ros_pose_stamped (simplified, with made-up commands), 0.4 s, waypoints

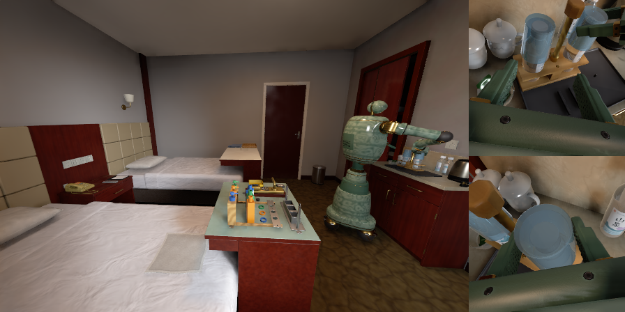R 547 -79 978, 67 47 -57, 57 -82 0, 61. L 428 94 1017, 75 -47 -47, -53 -85 1, 71. Base. Camera -1314 -1737 1342, -4 97 -23, 100 4 -1
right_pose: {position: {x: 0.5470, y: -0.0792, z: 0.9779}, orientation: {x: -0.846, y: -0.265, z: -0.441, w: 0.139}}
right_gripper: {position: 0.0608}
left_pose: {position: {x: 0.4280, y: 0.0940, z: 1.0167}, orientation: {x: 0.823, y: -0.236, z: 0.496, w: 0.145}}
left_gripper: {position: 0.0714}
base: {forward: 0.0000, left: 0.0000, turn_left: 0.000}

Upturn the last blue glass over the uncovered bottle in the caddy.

right_pose: {position: {x: 0.5473, y: -0.0789, z: 0.9673}, orientation: {x: -0.846, y: -0.265, z: -0.441, w: 0.139}}
right_gripper: {position: 0.0547}
left_pose: {position: {x: 0.4279, y: 0.0939, z: 1.0167}, orientation: {x: 0.823, y: -0.236, z: 0.496, w: 0.145}}
